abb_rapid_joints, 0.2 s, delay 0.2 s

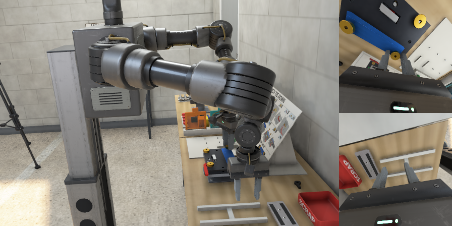R joints 85 40 -114 113 -66 -13 69, 440 -278 96, 1 0 -100, -100 -3 -1, 46. L joints 94 6 -128 103 -52 -4 -155, 453 92 91, 0 0 -100, -36 93 0, 31. Torso joints 855. Base. Camera 232 -1069 637, -1 95 -32, 100 -1 -6
T_ROB_R: MoveAbsJ [85.5,40.0,-113.9,112.6,-66.0,-13.5,68.9], vmax, fine, tool0;
T_ROB_R: g_MoveTo 46.5;
T_ROB_L: MoveAbsJ [93.8,6.0,-128.4,102.8,-52.1,-4.4,-155.1], vmax, fine, tool0;
T_ROB_L: g_MoveTo 31.2;
Set_torso [855.4];
Set_base [0.0,0.0,0.0];

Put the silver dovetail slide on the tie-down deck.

T_ROB_L: MoveAbsJ [89.8,8.7,-121.3,101.8,-59.4,-6.4,-108.9], vmax, fine, tool0;
Set_base [-0.1,0.0,0.0];
